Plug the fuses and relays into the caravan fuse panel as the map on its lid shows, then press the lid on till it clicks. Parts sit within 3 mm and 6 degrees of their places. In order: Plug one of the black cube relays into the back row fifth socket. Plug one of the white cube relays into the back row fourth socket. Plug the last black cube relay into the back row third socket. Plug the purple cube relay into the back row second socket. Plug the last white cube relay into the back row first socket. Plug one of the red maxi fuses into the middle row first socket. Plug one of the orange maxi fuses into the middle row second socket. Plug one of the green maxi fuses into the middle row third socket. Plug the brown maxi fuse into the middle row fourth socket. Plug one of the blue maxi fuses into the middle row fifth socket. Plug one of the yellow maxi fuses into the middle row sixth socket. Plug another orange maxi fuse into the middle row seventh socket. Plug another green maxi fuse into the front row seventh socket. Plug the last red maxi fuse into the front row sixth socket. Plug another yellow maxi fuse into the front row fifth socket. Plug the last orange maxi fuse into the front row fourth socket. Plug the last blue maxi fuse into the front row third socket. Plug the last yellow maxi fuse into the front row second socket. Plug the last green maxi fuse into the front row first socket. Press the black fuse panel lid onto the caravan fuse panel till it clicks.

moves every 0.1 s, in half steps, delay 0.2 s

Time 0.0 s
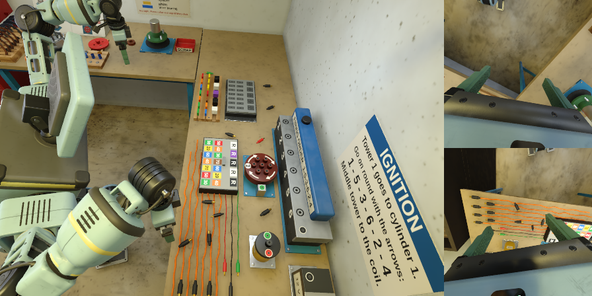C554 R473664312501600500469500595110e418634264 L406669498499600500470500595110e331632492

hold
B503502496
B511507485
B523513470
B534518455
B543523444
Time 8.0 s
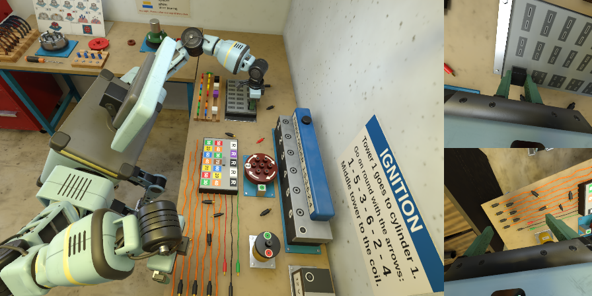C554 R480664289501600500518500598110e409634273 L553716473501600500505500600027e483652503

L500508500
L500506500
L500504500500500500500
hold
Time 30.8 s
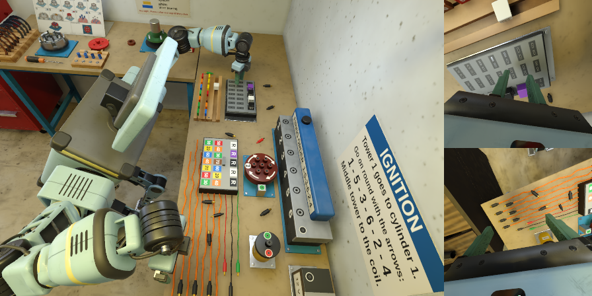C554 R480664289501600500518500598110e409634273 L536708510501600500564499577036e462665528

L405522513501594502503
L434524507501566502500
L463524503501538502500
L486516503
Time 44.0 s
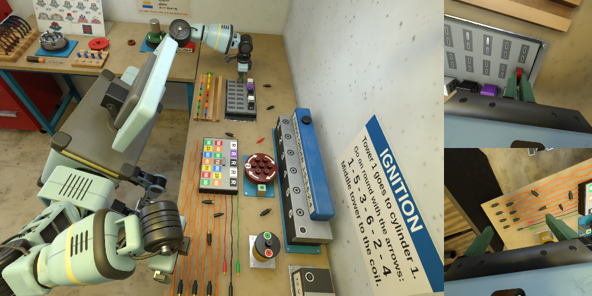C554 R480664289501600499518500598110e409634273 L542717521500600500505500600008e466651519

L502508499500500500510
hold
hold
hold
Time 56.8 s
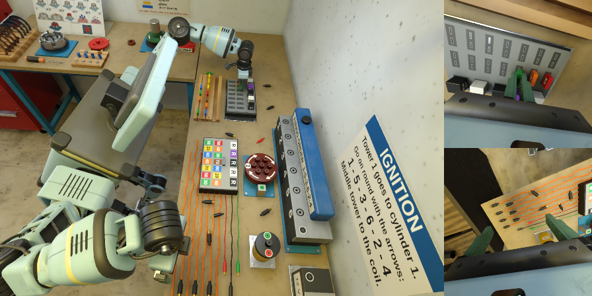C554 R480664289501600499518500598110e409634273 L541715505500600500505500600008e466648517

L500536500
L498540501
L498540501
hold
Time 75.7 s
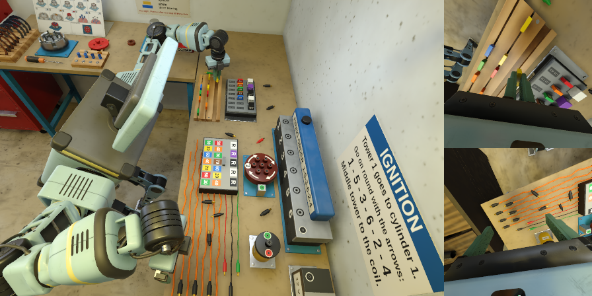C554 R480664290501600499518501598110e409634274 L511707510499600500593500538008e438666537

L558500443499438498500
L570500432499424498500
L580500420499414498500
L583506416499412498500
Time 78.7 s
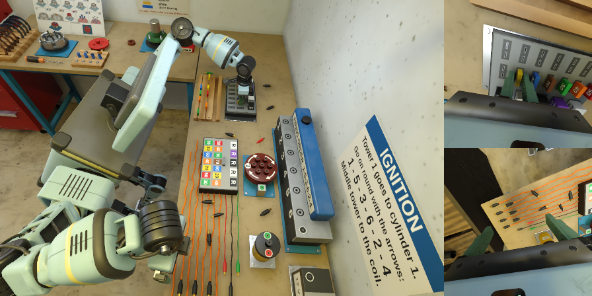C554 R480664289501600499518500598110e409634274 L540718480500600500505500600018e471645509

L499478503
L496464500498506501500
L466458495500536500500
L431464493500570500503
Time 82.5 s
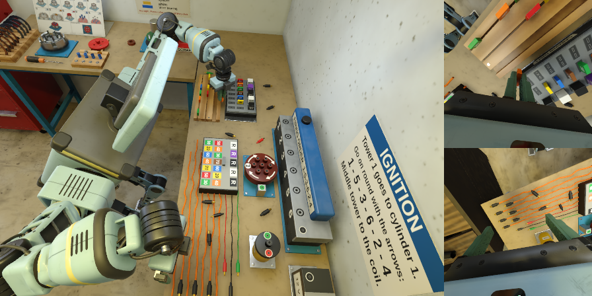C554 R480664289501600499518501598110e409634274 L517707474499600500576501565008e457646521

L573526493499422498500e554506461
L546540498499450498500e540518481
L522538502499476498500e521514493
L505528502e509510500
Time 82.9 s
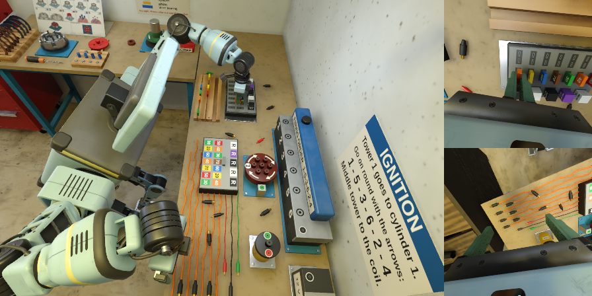C554 R480664289501600499518500598110e409634274 L537709472499600500516500599008e470641507

Le504506503
L500506500
L500504500
hold
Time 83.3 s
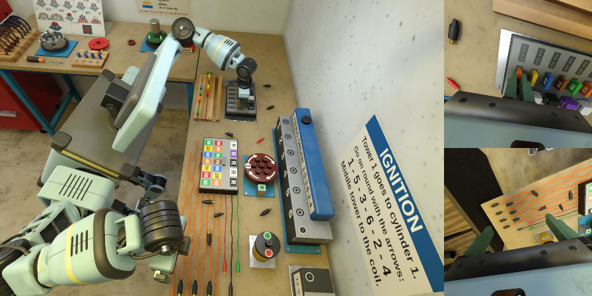C554 R480664289501600499518500598110e409634274 L540715472500600500505500600008e473643507

L500506500
L500516500
L500528500
L500534500
L501540502
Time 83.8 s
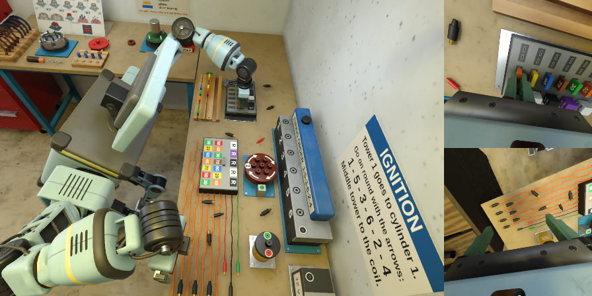C554 R480664289501600499518500598110e409634274 L540716472500600500505500600008e473644507

L501534502
hold
L501522502
L501510502
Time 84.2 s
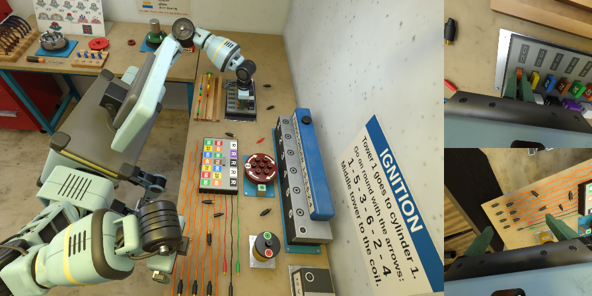C554 R480664289501600500518500598110e409634273 L540718472501600500505500600008e474644507

L500506500
L500506500500500500500
hold
hold
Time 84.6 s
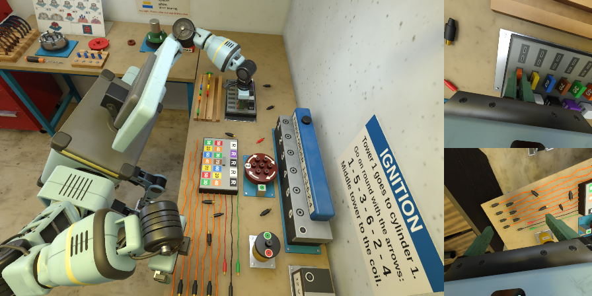C554 R480664289501600499518500598110e409634273 L540718472500600500505500600008e473644507

L500506500500500500510
hold
hold
hold
L500496500
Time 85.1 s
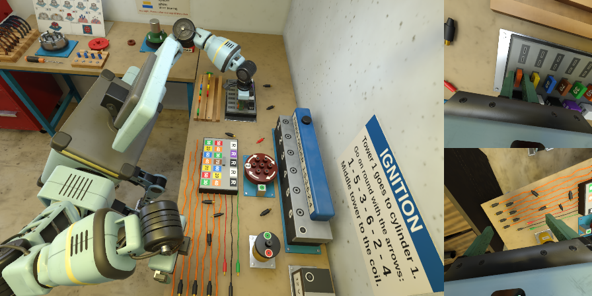C554 R480664289501600499518500598110e409634273 L540719472500600500505500600018e474644507

L500484500
L496470500500504500500
L471460497500524500500
L444458493500548500500
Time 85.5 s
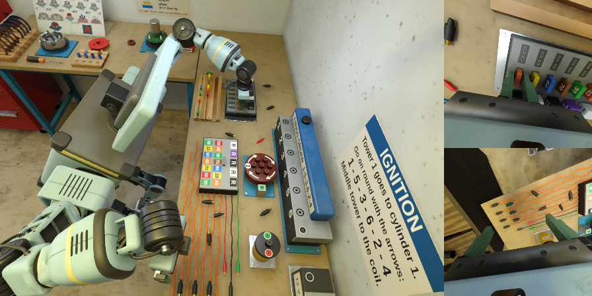C554 R480664289501600499518500598110e409634273 L540717472500600500505500600018e473644507

L417474489500570500500
L399494488501584502504
L393506486501590502500
L393508486501592502500
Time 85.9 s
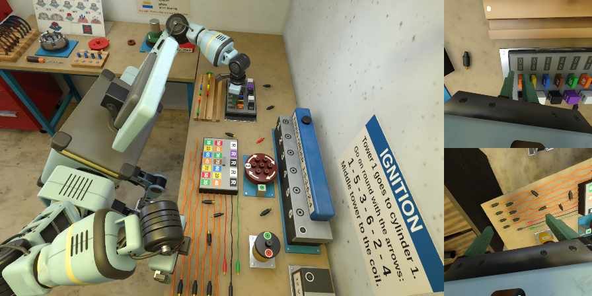C554 R480664289501600500518500598110e409634273 L528709471500600500537500593018e465643514

L393508486501592502500
L392510484501592502500
L402516486499582503500
L416520490499570503500
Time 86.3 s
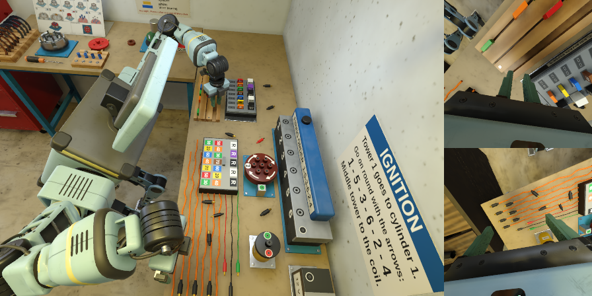C554 R480664289501600500518500598110e409634273 L505711468500600500588499548022e455651525

L444522493500546500500
L473520496500522500500
L492512497499508503500
L497504499
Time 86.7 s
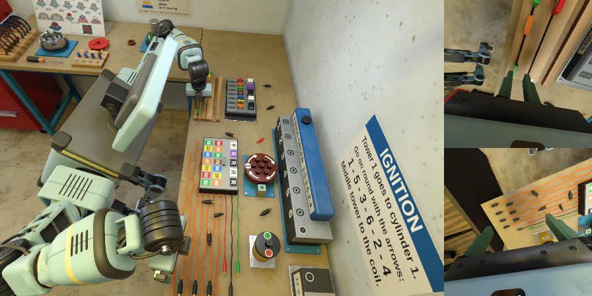C554 R480664289501600500518500598110e409634273 L488714465501600500600499499022e449661532

hold
L500500500
L500502500
L500510500
L501520502
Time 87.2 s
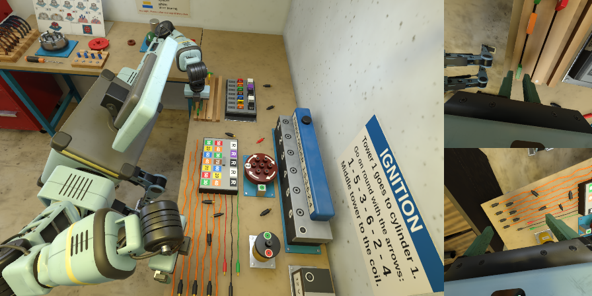C554 R480664289501600499518500598110e409634273 L487716465500600500600500495022e449662533

L501528502
L500528500
L500520500
L500510500500500500478
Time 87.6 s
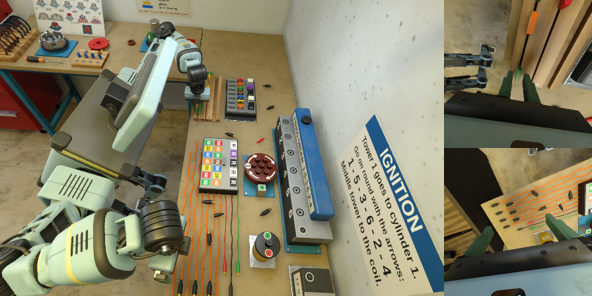C554 R480664289501600499518500598110e409634273 L487720465500600500600500495022e450663533

hold
hold
hold
L500496500
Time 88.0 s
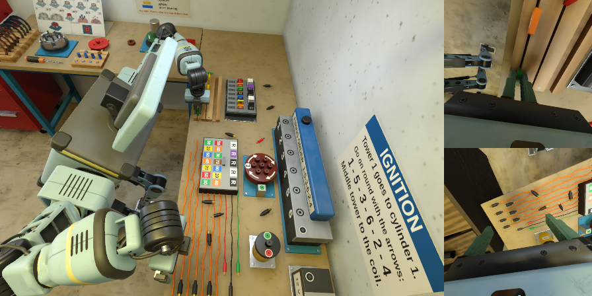C554 R480664289501600499518500598110e409634273 L487722465500600500600500495009e450664533

L500480500
L504460500500496500500
L525438505500474500500
L548426509500448500500
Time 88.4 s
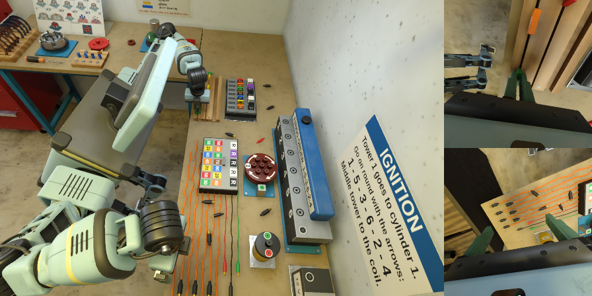C554 R480664289501600499518500598110e409634273 L487721465500600500600500495008e450664533

L573448514500422500500
L592478515500404500500
L597496517500396500500
L597500517502396499500
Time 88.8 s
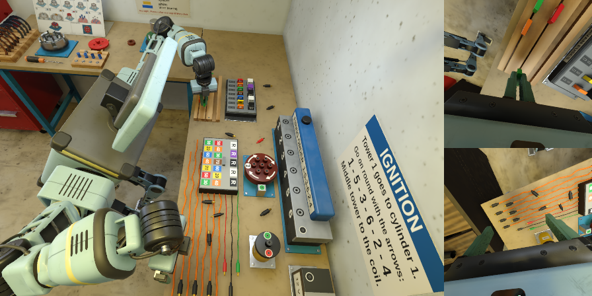C554 R480664289501600499518500598110e409634274 L496708467500600500595500531008e450654529

L600504518502394499500
L594510516501400497500
L573526514499424498500
L548540509499450498500
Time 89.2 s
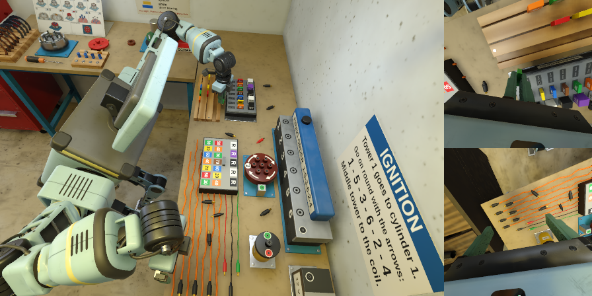C554 R480664289501600499518501598110e409634274 L517707471499600500545500589008e458643518

L521540505499476498500
L505528502
L500514500500500500500
hold
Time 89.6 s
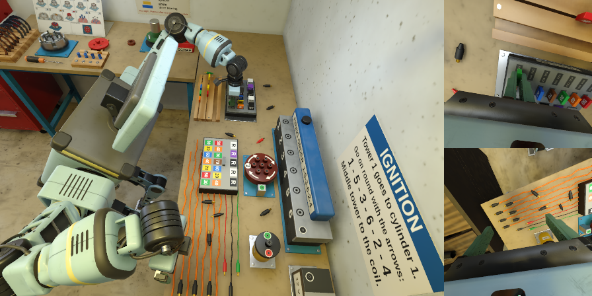C554 R480664289501600499518500598110e409634274 L529714473500600500505500600008e465642513

hold
L500516500
L500526500500500500500
L500534500
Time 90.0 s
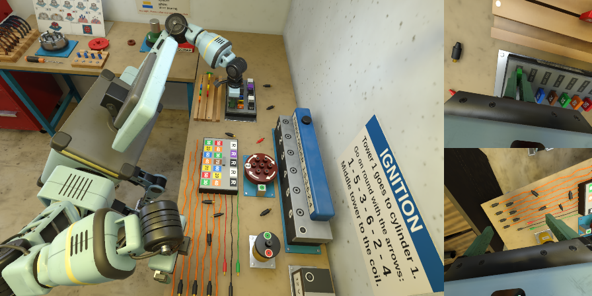C554 R480664289501600499518500598110e409634273 L529715473500600500505500600008e465643513

L500540500
L500534500
hold
L500520500
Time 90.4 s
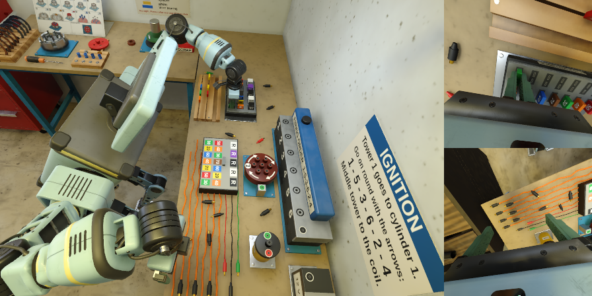C554 R480664289501600499518500598110e409634273 L529718473501600500505500600008e466643513

L498508501
L500506500
L500504500
hold
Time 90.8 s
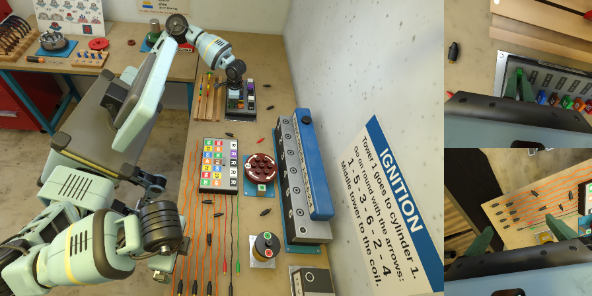C554 R480664289501600499518500598110e409634273 L529718473501600500505500600008e466643513

hold
L500504500501500502510
hold
hold
hold
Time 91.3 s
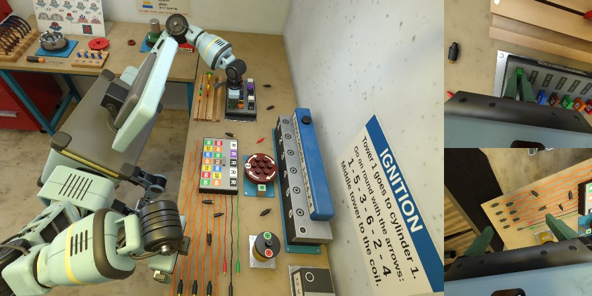C554 R480664289501600499518500598110e409634273 L529718473500600500505500600012e466643513

L500498500
L500482500
L495464503500506500500
L474458520500536500500
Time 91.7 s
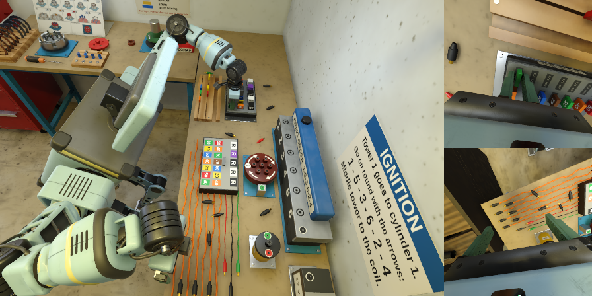C554 R480664289501600499518500598110e409634273 L529718473500600500505500600018e466643513

L452464541500570500503
L437482556500590500500
L430498561500600500500
L430508561501604502500
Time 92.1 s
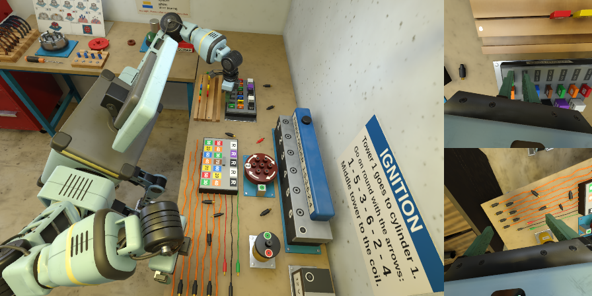C554 R480664289501600500518500598110e409634273 L522709479500600500540500592021e459645519

L433510558501600502500
L452510538501570502500
L474508520501536502503
L484506513503522501500
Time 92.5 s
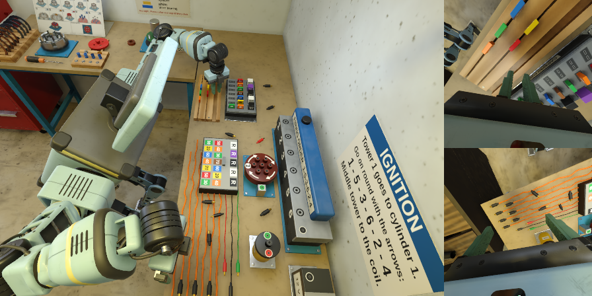C554 R480664289501600500518500598110e409634273 L507711491501600499590500543021e446666535

L486504512503520501500
L486504512501520502500
L488506511501518502500
L488506511500518500500
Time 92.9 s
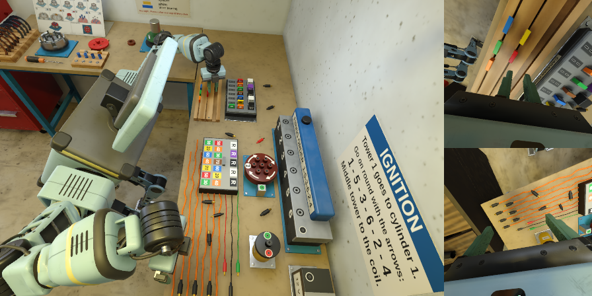C554 R480664289501600500518500598110e409634273 L504712494500600500597500525024e445677538

L486504512500520500500
L488504511500520500500e501542502
L488506511500520500500e493524504
L484514513501522502500e485520506
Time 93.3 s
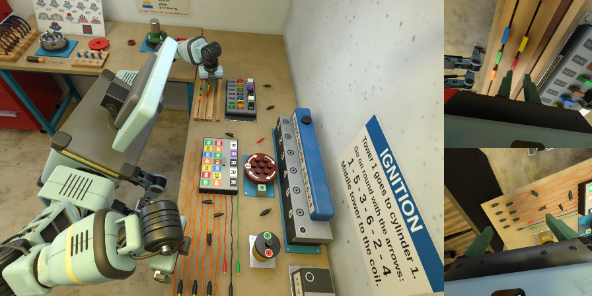C554 R480664289501600499518500598110e409634273 L501713496500600500599500511024e445688539

L484520513501522502500e482522505
L491514509e489514501
L497504504500504500500e493504504
hold
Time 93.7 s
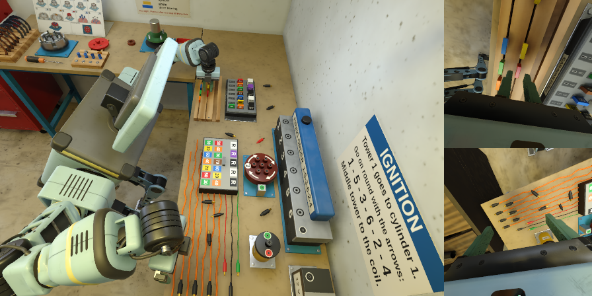C554 R480664289501600499518500598110e409634274 L498716499499600500600501496024e443694540

hold
hold
L500510500
L502520499
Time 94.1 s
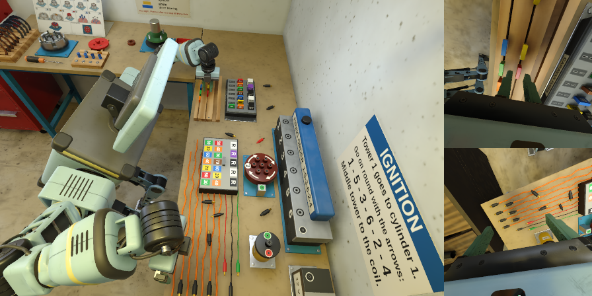C554 R480664289501600499518500598110e409634274 L498716499500600500600500495024e442694540

L502528499
L500528500
L500520500
L500510500500500500476
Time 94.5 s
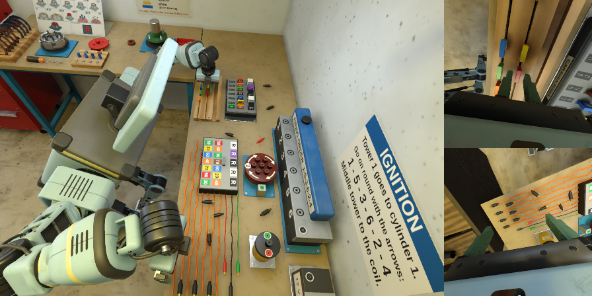C554 R480664289501600499518500598110e409634274 L498720499499600500600501495024e441696540

hold
hold
hold
L500496500
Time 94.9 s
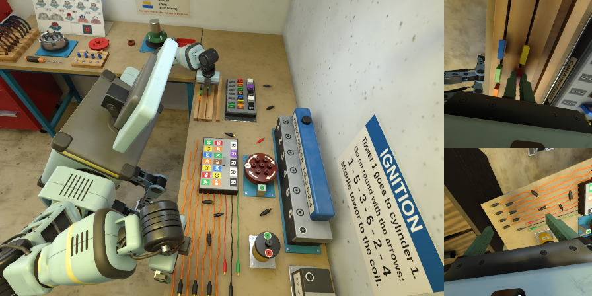C554 R480664289501600499518500598110e409634274 L498722499499600500600501495008e441697540

L500482500
L504462498499496498500
L519440488499472498500
L536428479500446500500
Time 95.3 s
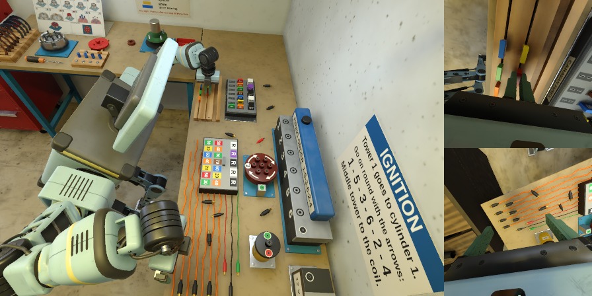C554 R480664289501600499518500598110e409634274 L498720499499600500600501495008e441697540

L553446468501422502500
L565474461500406500500
L571494458500398500500
L571500458499396498500
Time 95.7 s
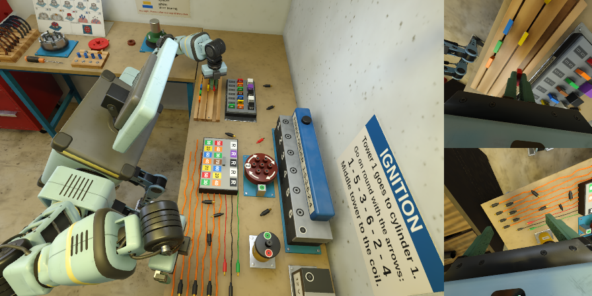C554 R480664289501600499518500598110e409634274 L507707494499600500592501540008e448680538

L573504458499394498500
L567512460499400498500
L554528469499422498500
L535540481500448500500
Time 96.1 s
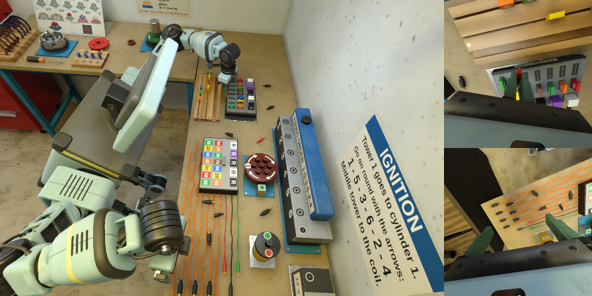C554 R480664289501600499518501598110e409634274 L523707485499600500537500593008e458663529

L516538492500474500500
L504526498
L500514500
hold
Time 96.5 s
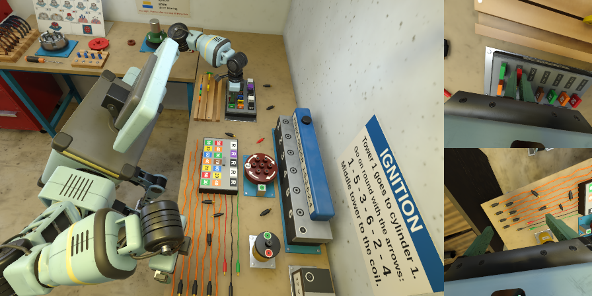C554 R480664289501600499518500598110e409634274 L529715481500600500505500600008e465658523

hold
hold
L500516500
L500528500
L500534500
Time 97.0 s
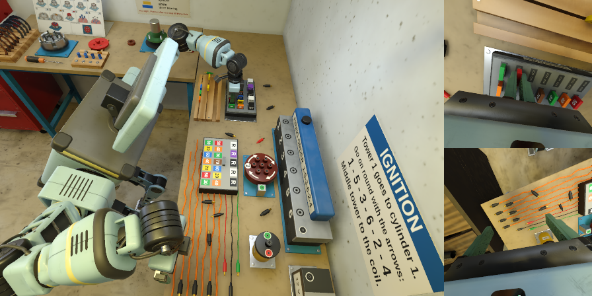C554 R480664289501600499518500598110e409634274 L529715481500600500505500600008e465659523

L501540502
L501536502
L501534502
L501522502
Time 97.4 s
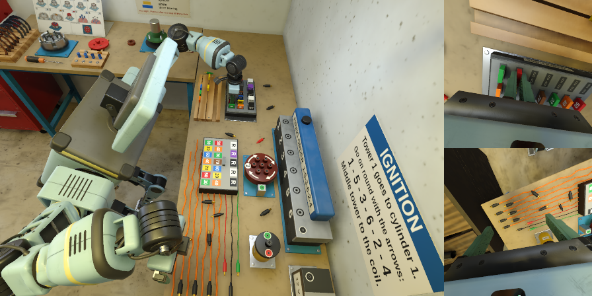C554 R480664289501600500518500598110e409634274 L529717481500600501505499600008e465660524

L501510502
L500506500
hold
hold
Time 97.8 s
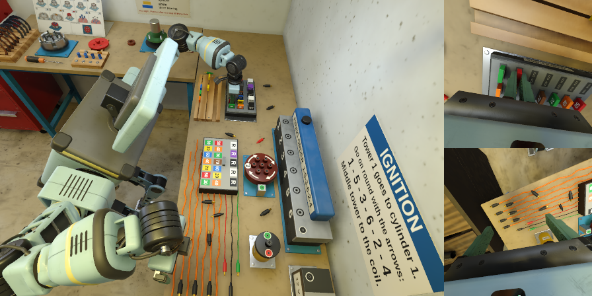C554 R480664289501600499518500598110e409634274 L529717481500600500505500600008e465660524

hold
L500506500498500501510
hold
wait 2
L500490500
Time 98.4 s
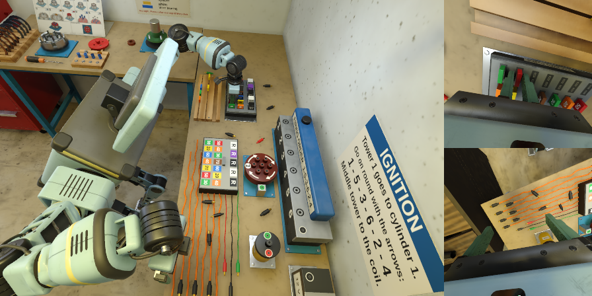C554 R480664289501600499518500598110e409634274 L529718481500600500505500600018e465660524

L500472500
L489460513502518499500
L464460535500554500500
L443472555500582500503
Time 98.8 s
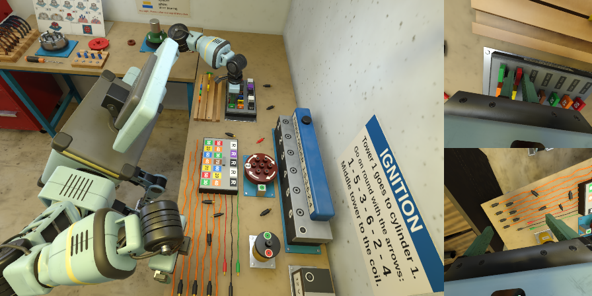C554 R480664289501600499518500598110e409634274 L529716481500600500505500600018e465659524

L435490566500596500500
L431504567501604502505
L430510568501606502500
L443508555500586500500
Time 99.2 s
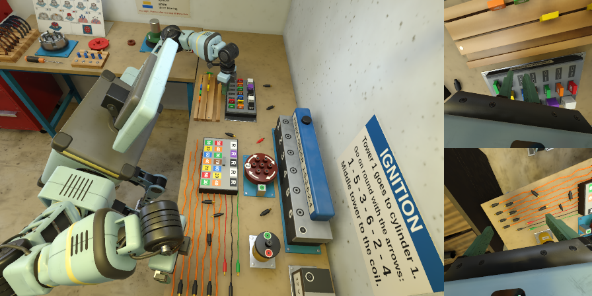C554 R480664289501600500518500598110e409634274 L519709491500600500556500583021e455668532

L465506532502550499500
L482506516503524501500
L489504510501516502500
L489504510501516502500
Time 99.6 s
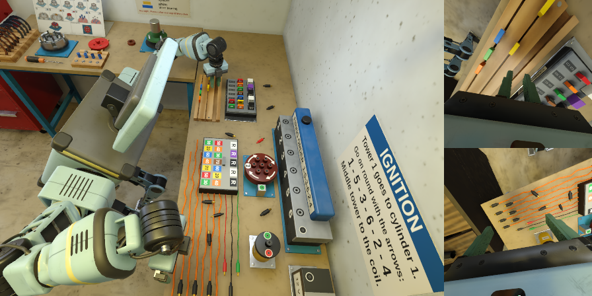C554 R480664290501600499518500598110e409634274 L507711503501600499593499537023e445686539

L489504510501516502500
Re499500498 L489504510500516500500e490510503
L489504510500516500500e487508505
L488506511500516500500e487506505
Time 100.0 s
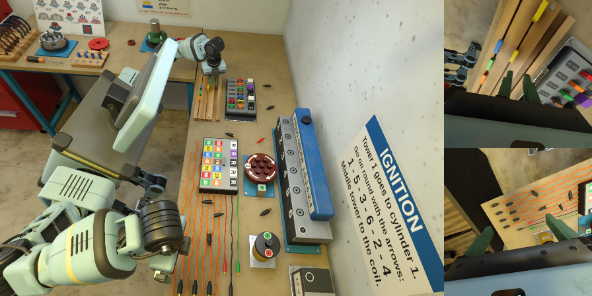C554 R480664289501600499518500598110e409634274 L505712505500600500597500525023e444690539

Re500496500 L489504510500516500500e484504504
L489504510500516500500e487502505
L490504512500516500500e487504505
L489506513500518500500e484506504
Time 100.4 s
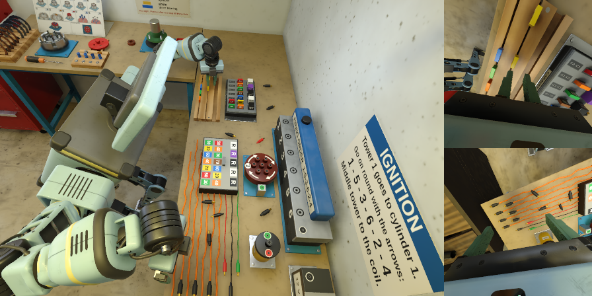C554 R480664289501600499518500598110e409633273 L502712507500600500599500513023e441691540

L487516514500520500500e480512506
L488518511500518500500
L492510506500510500500
hold
